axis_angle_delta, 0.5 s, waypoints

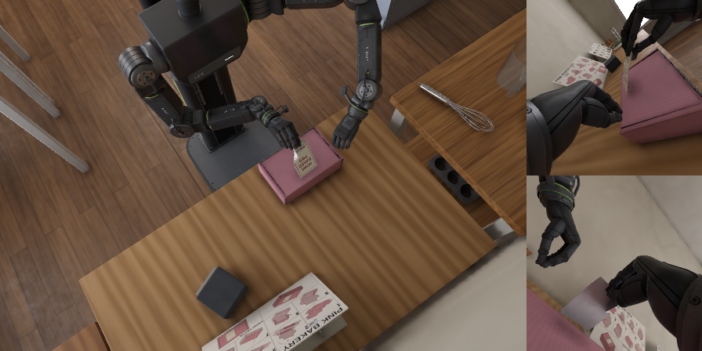R 458 88 945, 93 -3 -37, 37 9 92, 0, tips 13 37 102, 18 43 106, 3 44 105, -10 37 101, -22 39 91. L 518 209 911, 8 -23 -97, -32 92 -25, 0, tips 12 -37 104, 18 -45 105, 3 -42 105, -11 -42 102, -23 -44 92. Base. Camera 931 -237 2122, -35 14 -93, 55 83 -9

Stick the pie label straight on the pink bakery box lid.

right position: -1.3 -0.1 -3.9; rotation: -0.06 1.00 -0.05 5.0; thumb: 0.2 2.7 -1.6; index: -0.3 -2.9 -1.9; middle: 0.1 -1.2 -0.7; ring: 0.0 0.0 0.0; little: -0.1 0.1 0.1
left position: 0.0 -1.8 -0.7; rotation: -0.71 0.67 0.22 0.4; thumb: 0.0 -0.4 -0.1; index: 0.0 0.2 -0.1; middle: 0.0 0.2 -0.1; ring: 0.0 -0.1 0.0; little: 0.0 -0.1 0.0
base: 0.0 0.0 0.0
